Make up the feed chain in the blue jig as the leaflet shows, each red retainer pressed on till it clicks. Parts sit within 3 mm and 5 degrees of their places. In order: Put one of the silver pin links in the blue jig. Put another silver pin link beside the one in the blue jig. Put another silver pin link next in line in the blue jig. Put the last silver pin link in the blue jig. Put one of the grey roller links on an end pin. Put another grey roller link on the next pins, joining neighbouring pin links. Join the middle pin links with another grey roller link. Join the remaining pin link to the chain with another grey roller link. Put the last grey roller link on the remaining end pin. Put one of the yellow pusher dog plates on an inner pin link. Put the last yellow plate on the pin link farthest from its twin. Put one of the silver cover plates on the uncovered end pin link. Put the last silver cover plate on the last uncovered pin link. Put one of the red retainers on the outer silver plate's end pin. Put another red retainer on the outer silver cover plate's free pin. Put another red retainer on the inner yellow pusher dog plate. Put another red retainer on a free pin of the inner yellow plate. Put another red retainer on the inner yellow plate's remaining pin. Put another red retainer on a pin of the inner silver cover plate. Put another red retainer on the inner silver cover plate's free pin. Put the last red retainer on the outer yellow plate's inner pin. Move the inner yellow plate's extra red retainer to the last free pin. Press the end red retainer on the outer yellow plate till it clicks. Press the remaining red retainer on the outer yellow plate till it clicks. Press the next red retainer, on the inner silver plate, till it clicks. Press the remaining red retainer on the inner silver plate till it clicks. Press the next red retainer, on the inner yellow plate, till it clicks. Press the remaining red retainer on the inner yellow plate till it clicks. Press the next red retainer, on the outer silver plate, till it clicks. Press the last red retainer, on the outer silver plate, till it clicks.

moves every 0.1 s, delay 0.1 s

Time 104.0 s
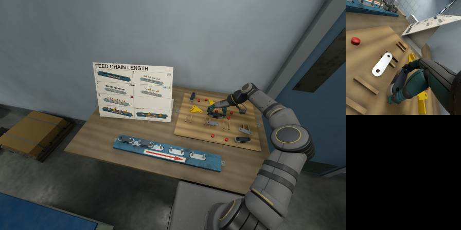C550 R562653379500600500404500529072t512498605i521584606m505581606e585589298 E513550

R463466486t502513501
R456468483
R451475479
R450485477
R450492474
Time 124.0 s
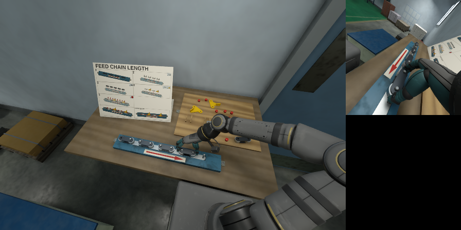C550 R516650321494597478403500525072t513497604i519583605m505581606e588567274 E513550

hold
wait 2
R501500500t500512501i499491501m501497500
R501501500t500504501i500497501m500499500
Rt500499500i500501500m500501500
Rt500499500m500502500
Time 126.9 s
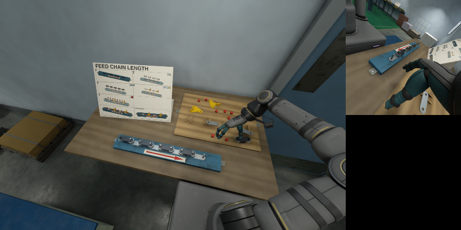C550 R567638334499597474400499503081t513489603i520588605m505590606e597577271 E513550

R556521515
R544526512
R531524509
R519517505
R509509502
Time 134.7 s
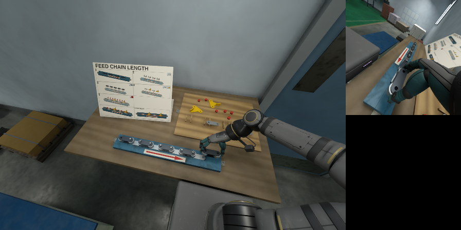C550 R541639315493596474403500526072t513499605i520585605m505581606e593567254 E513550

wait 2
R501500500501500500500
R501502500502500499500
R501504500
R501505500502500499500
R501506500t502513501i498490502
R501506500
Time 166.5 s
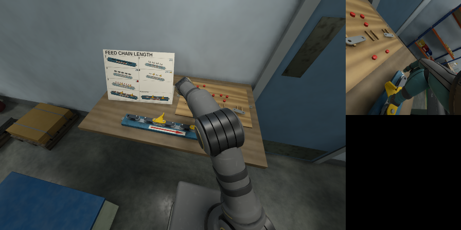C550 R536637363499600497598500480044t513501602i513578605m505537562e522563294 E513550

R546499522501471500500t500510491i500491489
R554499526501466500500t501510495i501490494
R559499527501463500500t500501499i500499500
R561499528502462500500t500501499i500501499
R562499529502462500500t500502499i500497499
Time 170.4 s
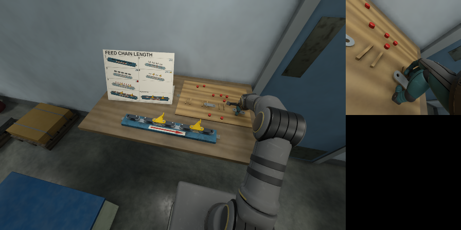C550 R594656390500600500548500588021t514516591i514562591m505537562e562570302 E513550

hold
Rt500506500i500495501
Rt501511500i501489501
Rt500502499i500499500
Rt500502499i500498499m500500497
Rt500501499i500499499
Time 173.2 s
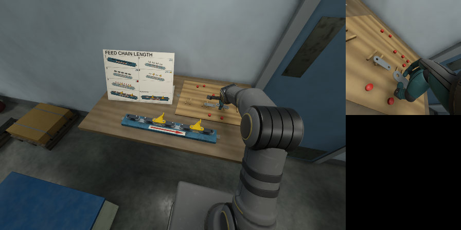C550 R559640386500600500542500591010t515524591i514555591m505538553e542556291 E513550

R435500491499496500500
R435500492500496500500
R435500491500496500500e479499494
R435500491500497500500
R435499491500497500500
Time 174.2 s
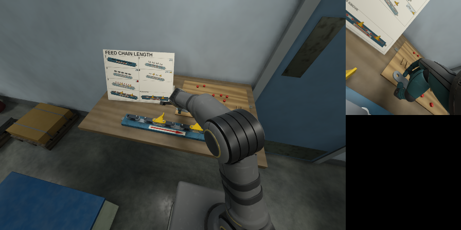C550 R506640379500600500533500594010t515524591i514555591m505538553e525557288 E513550

R436500491500496500500
R436499491500496500500
R435499491500496501500
R436499491500496500500
R437500492500496500500
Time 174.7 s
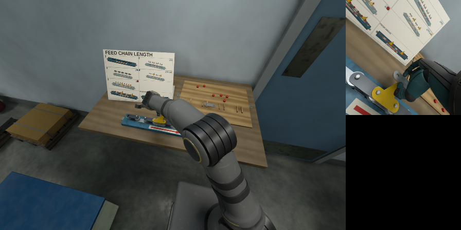C550 R479640376500600500527500596010t515524591i514555592m505538553e515563289 E513550

R442503492
R451507494500497501500
R463510495
R476510497
R488507498
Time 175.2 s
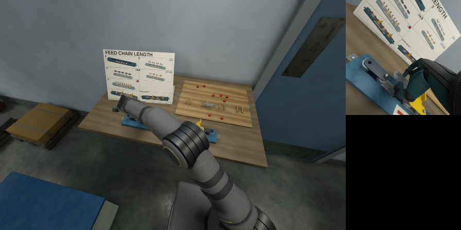C550 R454643373500600500523500597010t515524591i514555592m505538553e503575292 E513550

R495504499
hold
hold
hold
hold
Rt500507498i502492496
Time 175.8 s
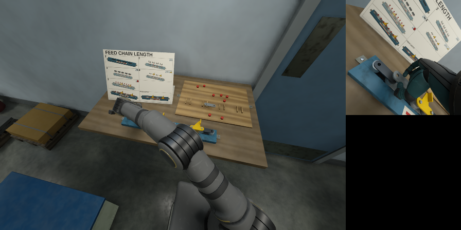C550 R452644372500600500523500597010t515524591i514555592m505538553e503576292 E513550

hold
hold
hold
hold
R502498500
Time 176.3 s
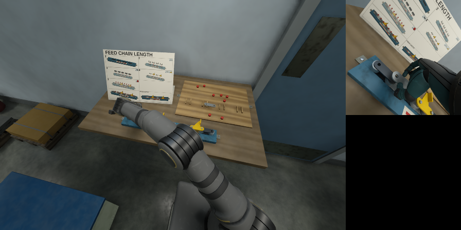C550 R452644372500600500523500597010t514523591i516554591m505538553e503576292 E513550

hold
hold
hold
hold
R502500501498501502500
R503501502495501504500
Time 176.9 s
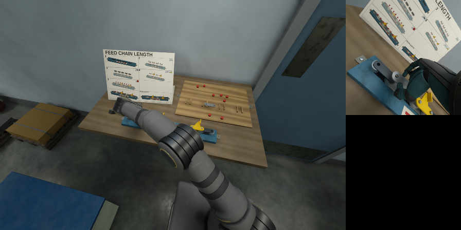C550 R452644372500600500523500597010t514523592i516554591m505538553e503576292 E513550

R504501503493502505500t501509496
R504501503493502506500
hold
hold
R501500500499500501500
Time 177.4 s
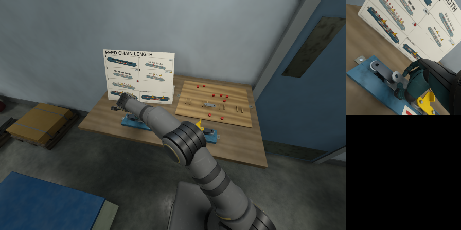C550 R453645373493599492525509596010t514523592i516554591m505538553e505576295 E513550

hold
hold
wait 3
R500501500
R500503500499500500500
R500505500
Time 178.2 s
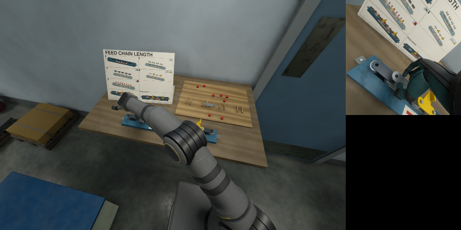C550 R453645373493599492525510596010t514523592i516554591m505538553e505576295 E513550

R501506500
R501506500
R501506500
R501504500
R501503501
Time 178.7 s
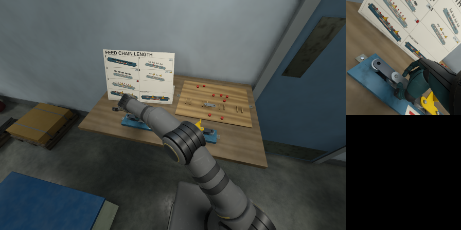C550 R453648373493599491525511596010t515523591i516554591m505538553e505578296 E513550

hold
hold
hold
R501501500t500504498i500497499
Rt500501500i500499500
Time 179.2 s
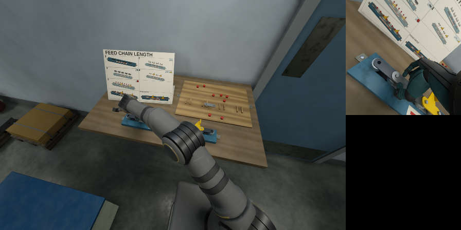C550 R453649373493599491525511596010t515523591i516554591m505538553e504578296 E513550

Rt500499500i500501500
Rt500498500i500502500
Rt500497501i500503500
Rt500496501i500504500
Rt499495499i499505500m500499504
Rt499497499i498505501m500498506
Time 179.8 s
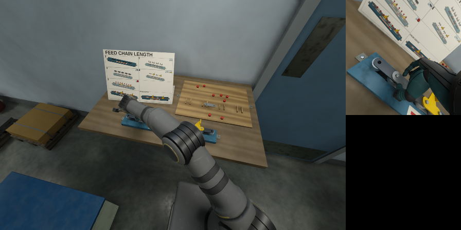C550 R453649373493599491525511596015t514520592i515557591m505538553e504578296 E513550

Rm500498506
R504497501m500500505
R509491503500499501500m500500504
R520486506501499501500t500499500i500501500
R533481510502498501500
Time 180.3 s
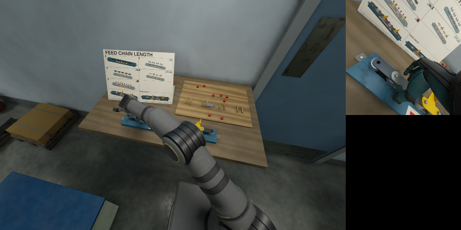C550 R453648373492599491524511596019t514517591i514562592m505536561e505577296 E513550

R546482514502498501500
R557488517502498501500
R564494519503498502500
R567498520503498502500
R568499520503497502500
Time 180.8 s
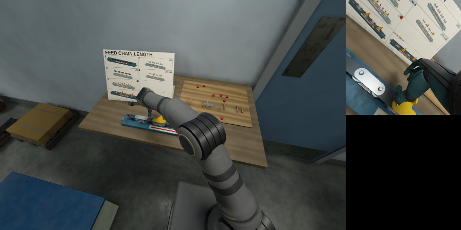C550 R472643379491599494521508597020t514516591i514562592m505536562e515567295 E513550

R568500520503497502500
R568500520503497502500
R569500521503498502500
R569499521503498501500
R568499521503498501500
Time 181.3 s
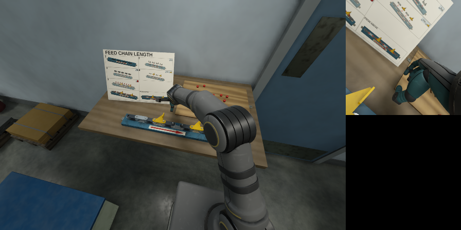C550 R500643388488599498517504598020t514516591i514562592m505536562e529562296 E513550

R568499520504497502500
R569500520504497502500
R569500520504497502500
R568500521503498502500
R565505520503498502500
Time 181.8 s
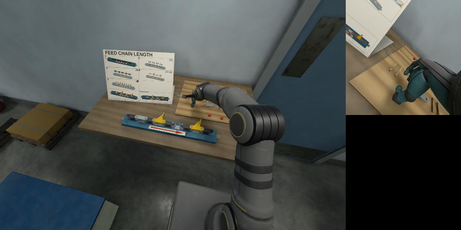C550 R528643396486599502513500599020t514516591i514562592m505536562e545563299 E513550

R559513518503498502500
R548519514
R535519510502499501500
R521515506
R511508503
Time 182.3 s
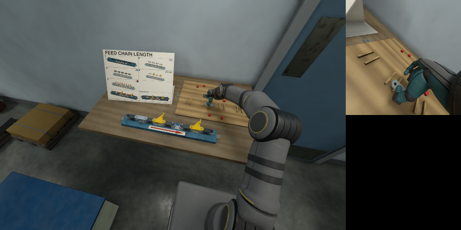C550 R552649404483598505510497599020t514516591i514562592m505536562e562572304 E513550

hold
R501500500
hold
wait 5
R500500499
hold
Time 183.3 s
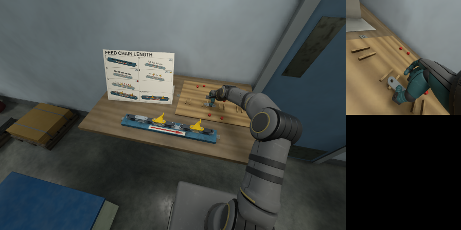C550 R553650404483598505510496599020t514516591i514562592m505536562e563573304 E513550

hold
R500499500
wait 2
R500502499
R500505498
R500509498499500501500
R500511498
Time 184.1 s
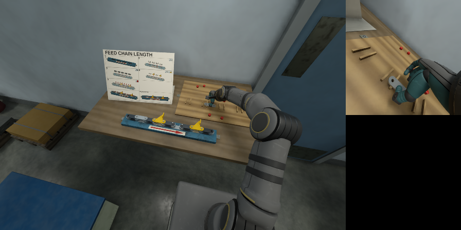C550 R553651404483598505510496599020t514516591i514562592m505536562e563573304 E513550

R501512498
R501512498
R501509499
R500507499
R500504500
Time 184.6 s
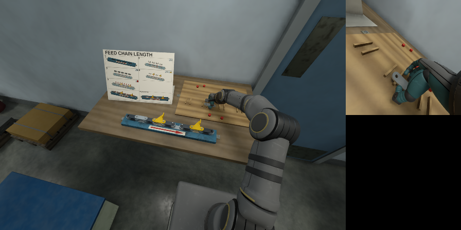C550 R553656403482598504510497599020t514516591i514562592m505536562e563575305 E513550

hold
hold
hold
Rt501506499i501495500
Rt501512499i501489500
Rt500502499i500499500
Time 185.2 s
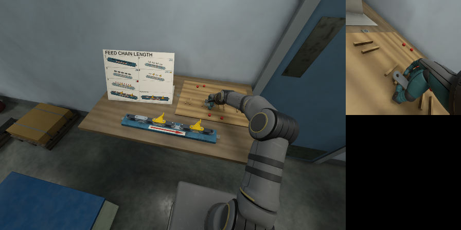C550 R553656403482598505510497599016t514519591i514560591m505536562e563575305 E513550

R500501499t500502499i500498499m500500498
Rt500501499m500500497
hold
Rt500502499i500498500m500500497
Rt500503500i500497500
Rm500500497
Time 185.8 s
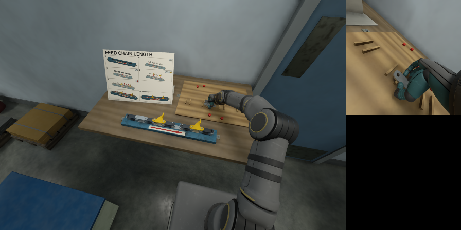C550 R553657403482598505510497599010t514524590i515556590m505536559e563575305 E513550

hold
Ri501497499m500500498
Rt501503499m500501498
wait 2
R500499500t500504499i500496499
R500497500i500495499
R500495500t500505498
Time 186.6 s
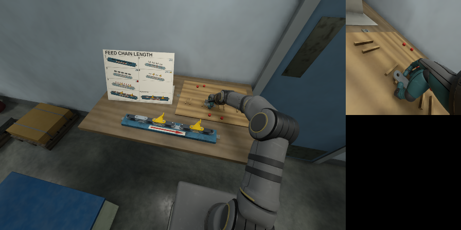C550 R553657403482598504510497599010t514524590i515556591m505537554e563575305 E513550

R500493500t501506498i501494498
R497490497500500499500t501507497i501493497
R492486493
R482478484499501498500t501508497i501493497m500501499
R472473477499502497500e477468481
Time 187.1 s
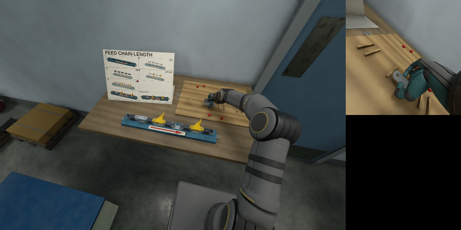C550 R551652401484599504511497599010t515524591i514555591m505537554e561571303 E513550

R460475468499502496500e466464476
R454482462498503496500
R450490459498503496500
R449495458498504495500
R448498458498504495500
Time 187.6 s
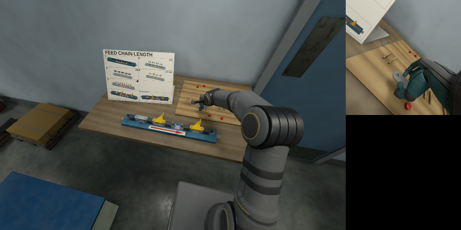C550 R534645388489599503514498599010t515524591i514555591m505538553e548559295 E513550

R448499457498504495500
R448499457498504495500
R449499458498504495500
R454499462498503495500
R460499467499503496500
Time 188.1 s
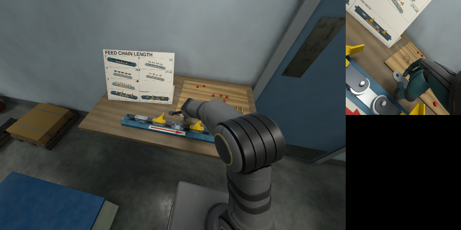C550 R513645370496600501520499598010t515524591i514555591m505538553e529553282 E513550

R471500476499502497500
R480500484
R490500491
hold
hold
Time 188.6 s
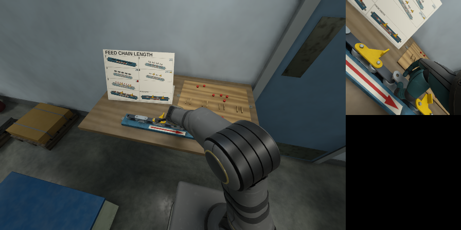C550 R502645362500600501522499598010t515524591i514555591m505538553e524552277 E513550

hold
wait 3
R500500500499500500500
R500501500498500501500
R500503500
R501505500498499501500
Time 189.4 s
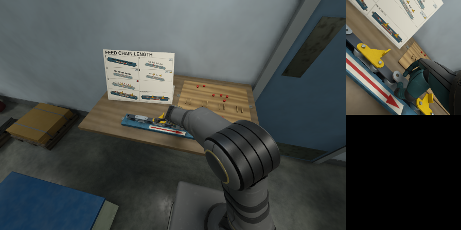C550 R502645361499600499522501598010t515524591i514555591m505538553e524552277 E513550

R501506499498499501500
R501507499
R501506500
R501506500
R501503500
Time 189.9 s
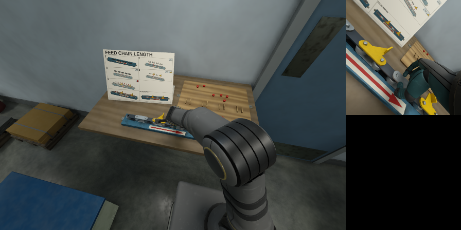C550 R502648361498600497521503598010t515524591i514555591m505538553e524552278 E513550

hold
hold
hold
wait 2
R502500501
hold
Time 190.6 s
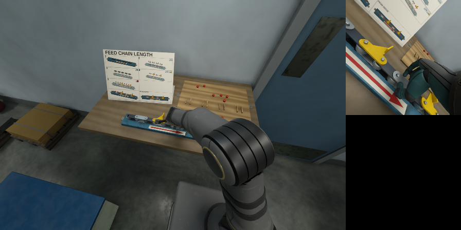C550 R502648361498600497521503598010t515524591i514555591m505538553e523553279 E513550

hold
Rt499508497i501492497m500500499
hold
hold
Rt500504498i501496498
